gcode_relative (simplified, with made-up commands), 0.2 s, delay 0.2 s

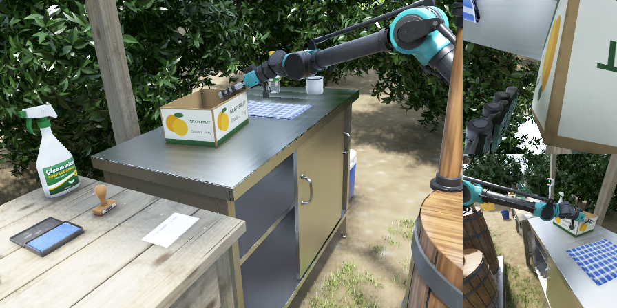R 409 964 1029, -14 90 -42, -99 -15 0, 52. Camera -770 135 1326, 76 54 -36, 55 -83 -9

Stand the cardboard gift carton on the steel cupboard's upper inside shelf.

G91 G1 X-0.1 Y0.4 Z0.1 A0.0 B0.0 C0.0 S11.7
